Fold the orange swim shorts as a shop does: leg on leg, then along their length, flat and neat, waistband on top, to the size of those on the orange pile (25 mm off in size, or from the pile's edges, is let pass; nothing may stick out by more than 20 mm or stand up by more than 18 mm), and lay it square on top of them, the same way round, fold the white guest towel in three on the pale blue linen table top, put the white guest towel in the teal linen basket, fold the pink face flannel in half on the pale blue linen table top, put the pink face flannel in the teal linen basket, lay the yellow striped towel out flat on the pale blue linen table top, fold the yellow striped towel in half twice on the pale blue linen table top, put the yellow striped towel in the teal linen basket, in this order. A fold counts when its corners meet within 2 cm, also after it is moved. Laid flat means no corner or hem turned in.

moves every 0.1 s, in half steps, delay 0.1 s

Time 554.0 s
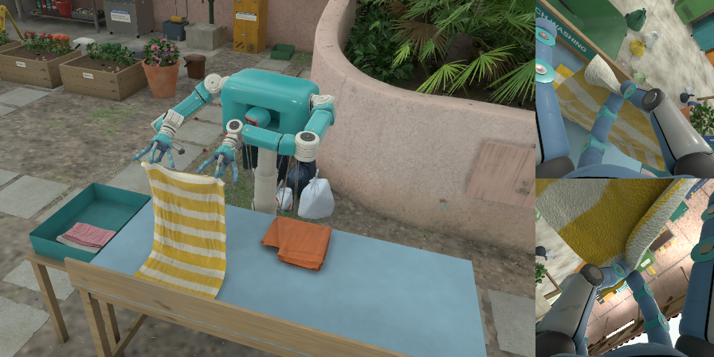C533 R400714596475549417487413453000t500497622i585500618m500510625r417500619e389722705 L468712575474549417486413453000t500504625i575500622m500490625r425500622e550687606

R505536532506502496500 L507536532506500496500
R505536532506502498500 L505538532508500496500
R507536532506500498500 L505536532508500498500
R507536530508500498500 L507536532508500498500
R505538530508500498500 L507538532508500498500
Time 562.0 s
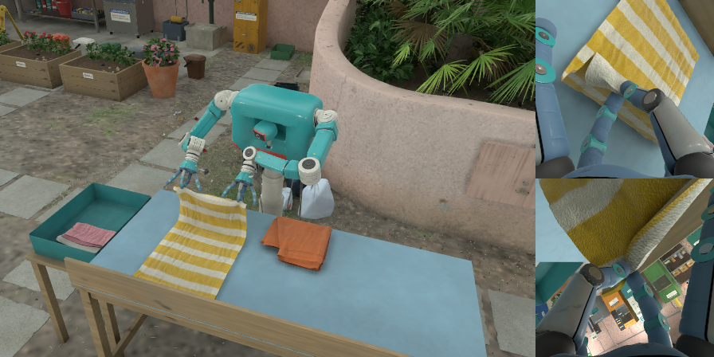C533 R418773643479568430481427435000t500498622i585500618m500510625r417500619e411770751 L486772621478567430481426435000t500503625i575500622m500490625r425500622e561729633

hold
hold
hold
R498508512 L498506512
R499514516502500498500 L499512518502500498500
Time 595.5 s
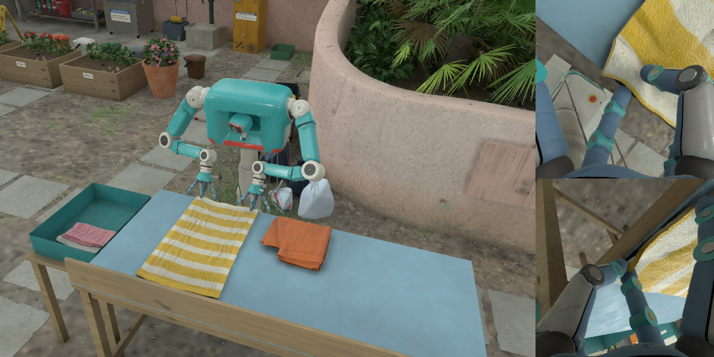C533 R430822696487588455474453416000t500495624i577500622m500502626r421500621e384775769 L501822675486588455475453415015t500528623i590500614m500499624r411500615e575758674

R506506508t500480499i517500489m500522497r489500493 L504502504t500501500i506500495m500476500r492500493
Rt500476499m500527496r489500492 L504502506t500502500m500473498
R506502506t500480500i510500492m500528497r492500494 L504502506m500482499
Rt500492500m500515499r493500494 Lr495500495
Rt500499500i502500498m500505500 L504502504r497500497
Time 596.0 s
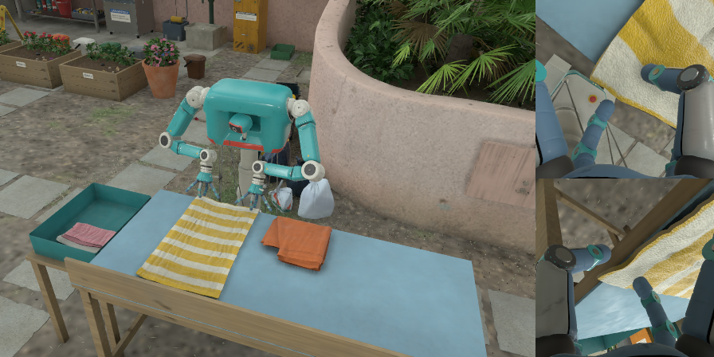C533 R431822697486588455474453416039t500472623i594500610m500524622r408500612e384775769 L501822675486588455476453415041t500529623i595500610m500474623r407500611e575758674

Rm500500501 Lm500499500r497500497
Rr497500497
Rr498500498
Ri503500497 L502506502
R504504504 L502506500
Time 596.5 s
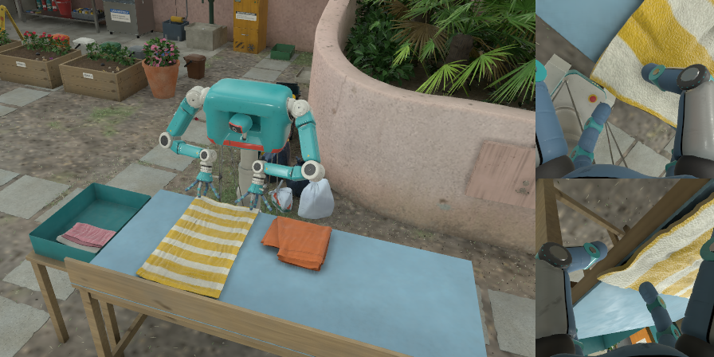C533 R431822697486588455474453416046t500470623i594500611m500530623r406500611e384775769 L501822675486588455476453415045t500529623i595500610m500471623r407500611e575758674

L502506500
R502506502r498500498 L504506498
L502506498
R504506502
Rr498500498
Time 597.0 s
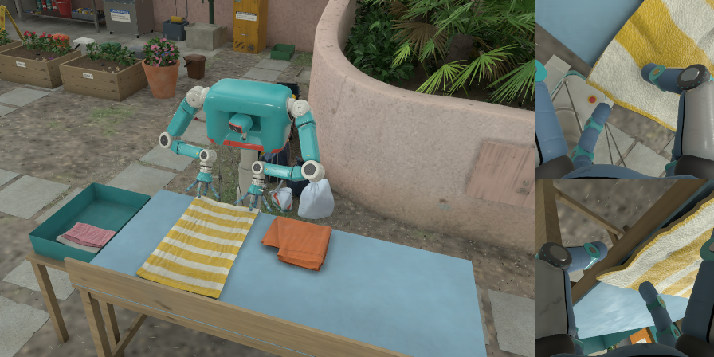C533 R430822696486588455474453416046t500470623i594500611m500529623r407500612e384775769 L500822674486588455475453415045t500529623i595500610m500471623r407500611e575758674

hold
Rr498500498
Rr498500498
Rr498500498 L504506504
R504508506 L506510506
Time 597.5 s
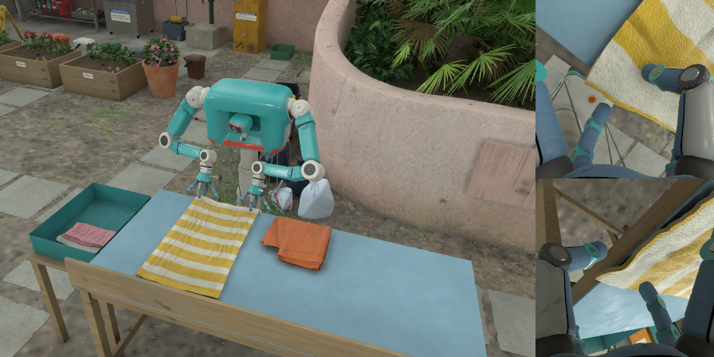C533 R430822696486588455474453416046t500470623i594500611m500529623r409500613e384775769 L500822674486588455475453415045t500529623i595500610m500471623r407500611e575758674

R504514508 L506514508
R504518510r496500497 L506516510
R506518508 L506516512
R506518508 L506516512
R506516508r497500497 L506516510
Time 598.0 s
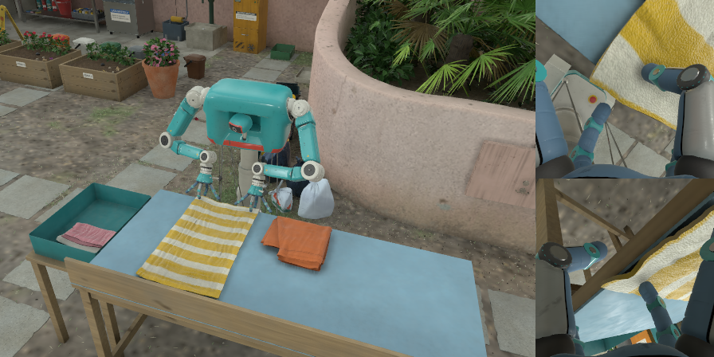C533 R431825697486588455474453416046t500470623i594500611m500529623r408500612e384776770 L501824675486588455476453415045t500529623i595500610m500471623r407500611e575759675

R504510510r497500497 L506512510
R506506512r497500497 L506508514
R506506514 L509508516t500498500
R509506516 L509508516t500497500
R509504516 L508508514t500496500
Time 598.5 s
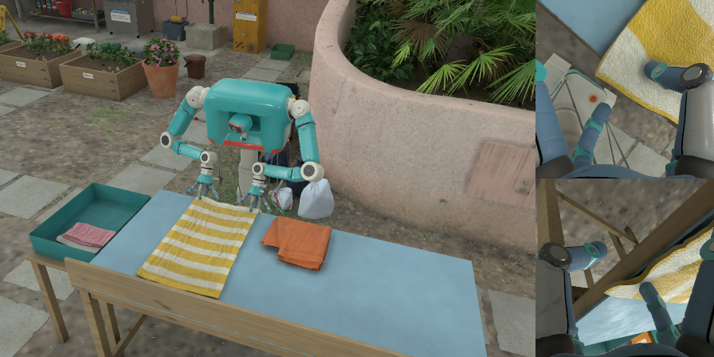C533 R431826698486588455474453416047t500470623i594500611m500530623r407500611e385776772 L501826677486588455476453415048t500532623i595500610m500471623r407500611e575760676

R508504514m500498500 L508508514t500495499
Rm500497500 Lt500493499
hold
Lt500493499
Rm500497499 Lt500492498
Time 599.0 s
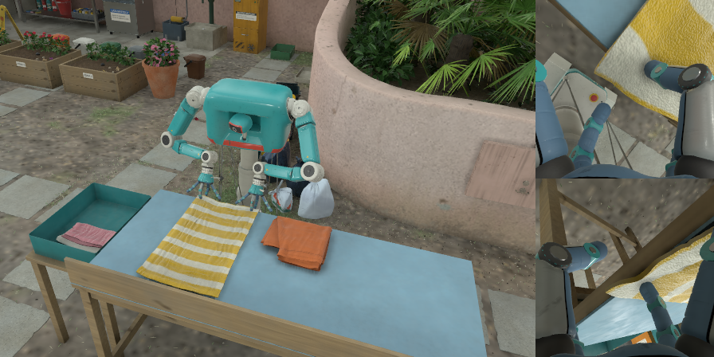C533 R432826700486588455474453416047t500470623i594500611m500531624r407500611e385776773 L501826679486588455476452416048t500532624i595500610m500471623r407500611e575761676

Rm500496499
R504506506498500502500 L508508510t500492498
R504506506496500502500 L508506514
R504506506496498502500 L508506512498502498500
R504506506496498502500 L506506508494502500500
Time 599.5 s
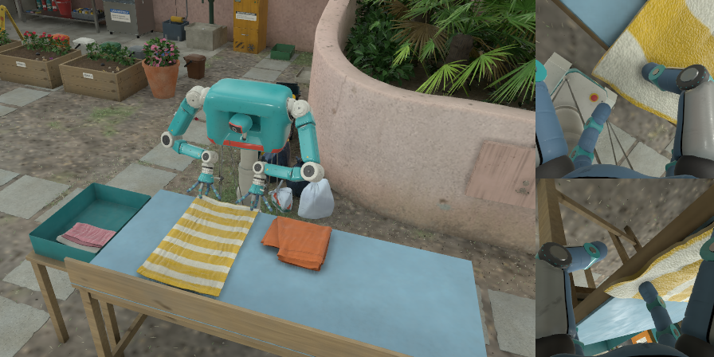C533 R432826700486587454474451417045t500470623i594500611m500529623r407500611e386776774 L502825679486588455476452415045t500529623i595500610m500471623r407500611e575761677

hold
hold
Lt500497499
hold
Rt500503501i502500498m500494500 Lt500498500m500504500r497500497
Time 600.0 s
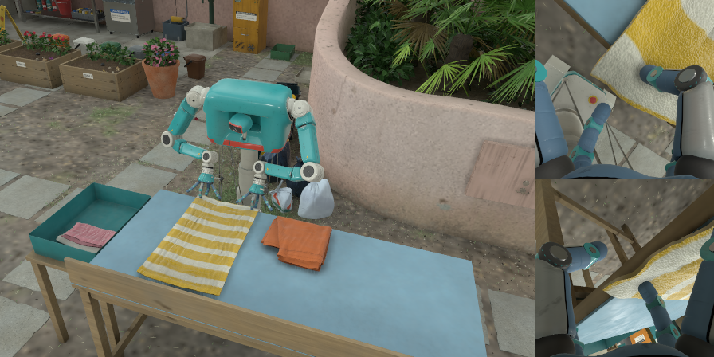C533 R432826700486586452475450417045t500470623i594500611m500529623r407500611e385776775 L502825680485587452476450417043t500527623i595500610m500471623r407500611e575762677

R502504502t500504500m500495500 L504504502t500500501m500505500
R502502500t500505500m500494500 L504504500m500505500
R502502500t500505500m500494500 L504504498m500505500r497500497
R502502500t500505500i503500497m500494499 L502502496t500501500m500505500
R502502500t500505500m500493499 L502502496m500505500
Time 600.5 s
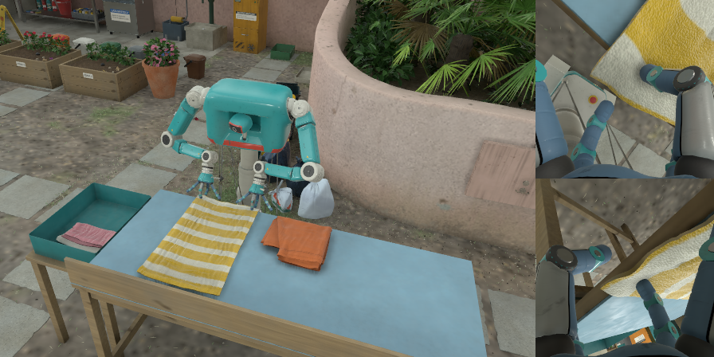C533 R432826700486586452474450417036t500476623i593500611m500525624r407500611e385776774 L502825679485587452476450417038t500527624i595500610m500476623r407500611e575761677

R502502500t500505500m500493499 L502502498m500505500
R502502500t500505500 L504500498m500505500
R504502500t500505500m500494500 L504500498m500505500
R504502498t500505500m500494500 L502502498m500505500
R504502498t500505500m500494500 L502502498m500506500
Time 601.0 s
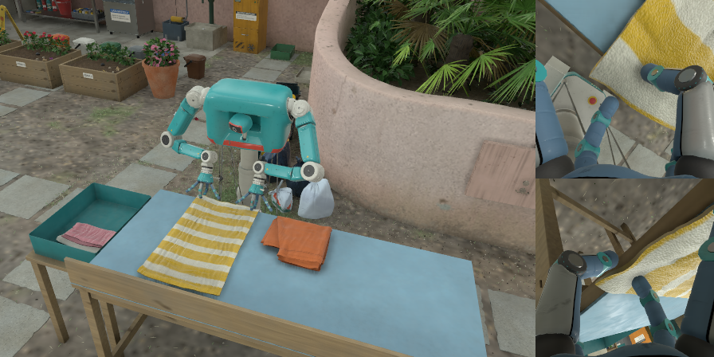C533 R431825699486586452474450417022t500484623i593500611m500519624r407500611e385776773 L501824678485587453476450417032t500528624i595500610m500483623r407500612e575760676

R502502500t500505500m500494499 L502500498m500506500
R502502500t500505500m500494499 L502500498m500506500
R502502498t500505500m500494499 L502500498m500506500
R504502498t500505500m500494500 L502500498m500506500
R504502500t500505500m500494500 L504500500m500507500
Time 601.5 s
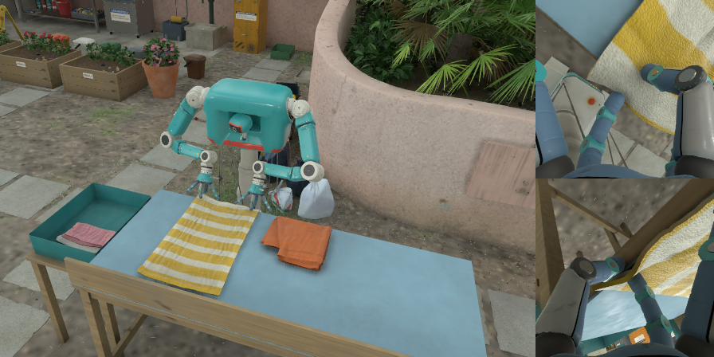C533 R431824697486586452474450417007t500491623i593500611m500512623r407500611e385776772 L501823676485587453476450417024t500528624i595500610m500491624r407500612e575760675

R502502500t500506499m500494499 L504500500m500508501
R502502502t500506499m500491500 Lm500508500
Rt500507499m500496499 Lt500489497i500500499m500515490r497500498
Rt500508496i503500497m500488494 L502506500t500480492i498500502m500526478r500500499
Rt500519488i501500499m500474482r500500499 Lt500497500i502500499m500501500r497500497
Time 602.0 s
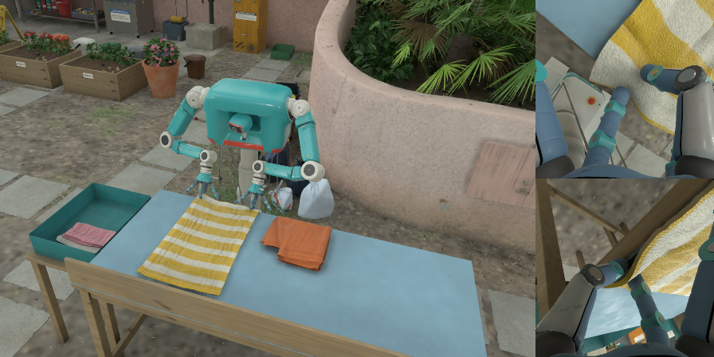C533 R430823696486586452474450417002t500494625i593500611m500510627r406500611e385776771 L501822676485587453475451417014t500526623i595500610m500499625r407500611e575759675

Rt500525481i498500501m500462470r502500502 Lt500496499i502500498m500506499r499500499
Rt500527480i496500503m500461468r505500504 Lt500487494i499500500m500518490r503500502
Ri496500503r505500503 Lt500479488i496500503m500530475r505500504
Ri497500502r504500503 Li495500504m500529474r505500504
Rr505500503 Lt500481490i497500503r505500504
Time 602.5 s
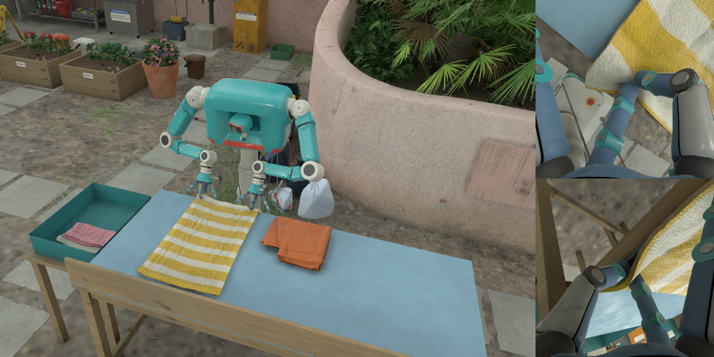C533 R430823696486586452474450417000t500497624i587500616m500509626r412500615e385776771 L500822675485587453476450417000t500518621i590500614m500510620r408500612e575759675

Rr506500504 Li498500501r506500504
Ri501500499r504500502 Lt500501502i509500492m500491505r493500494
Rr504500502 Lt500499502
Lt500498501
Rr504500502 Lt500496500
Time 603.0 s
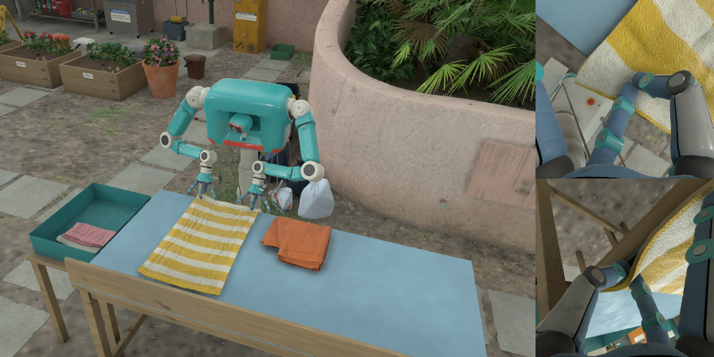C533 R430823696486586452474450417000t500497624i581500620m500509626r418500619e385776771 L500822675485587453476450417000t500518623i592500612m500507622r408500611e575759675

Rr504500502 Lt500494500
Lt500494500
Rr503500501 Lt500493499
Lt500492499
Lt500500499m500486501
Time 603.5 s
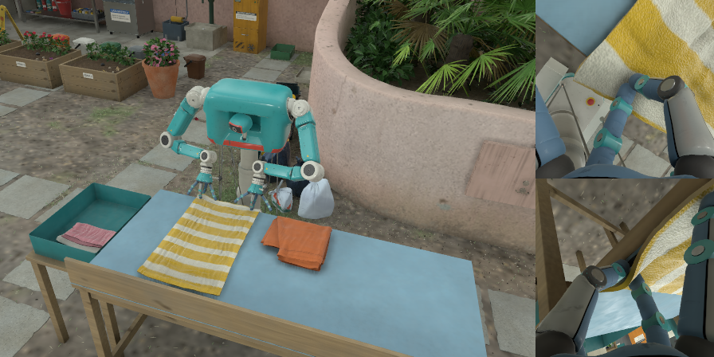C533 R430823696486586452474450417000t500497624i580500620m500509626r423500621e385776771 L500822675485587453476450417000t500514624i596500608m500504623r404500608e575759675

L506506504t500509498m500466494
Lt500516498m500451492
Lt500519499m500454493
Lt500513500m500480501
Lm500499505
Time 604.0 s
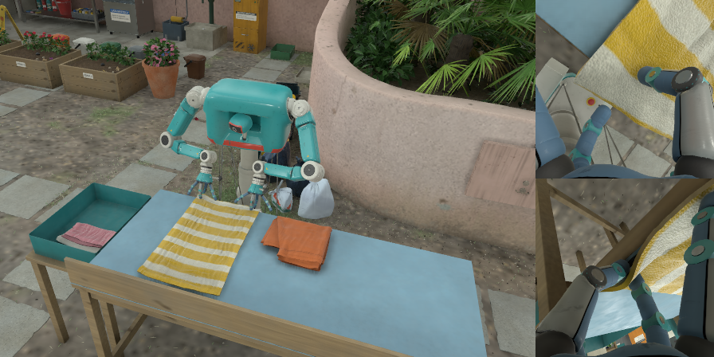C533 R430823696486586452474450417000t500497624i580500620m500509626r424500622e385776771 L501822675485587453476450417050t500528623i596500608m500465618r404500608e575759675

Lm500507505
L504502506m500507503
hold
L504502506
hold
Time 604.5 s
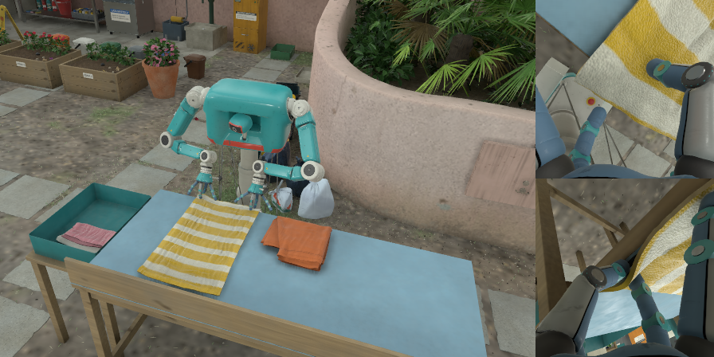C533 R430823696486586452474450417000t500497624i580500620m500509626r424500622e385776771 L501822676485587453476450417056t500534623i596500608m500464623r404500608e575759675

L504502506
L506502506
L506502506
hold
L504502506
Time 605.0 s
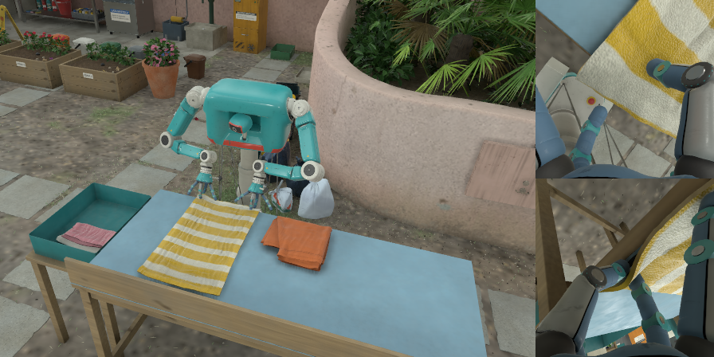C533 R430823696486586452474450417000t500497624i580500620m500509626r424500622e385776771 L501822676485587453476450417055t500534623i596500608m500465623r404500608e575759675

L504504504
L504510504
L504516502498500500500
L504518500
L502518498496500500500
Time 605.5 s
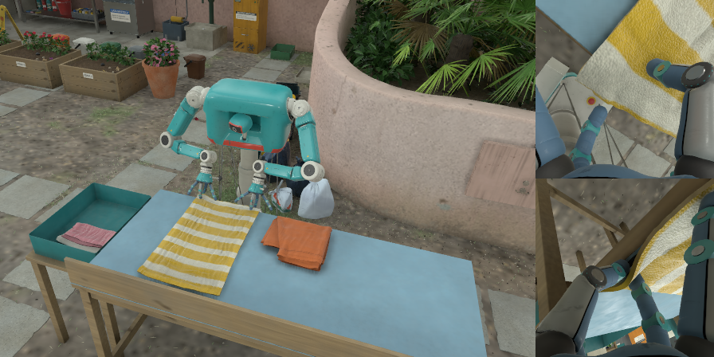C533 R430823696486586452474450417000t500497624i580500620m500509626r424500622e385776771 L501823676485587452476450417055t500534623i596500608m500465623r404500608e575759675

L502516498
L502512498
L504508496
L502504494
L502504492
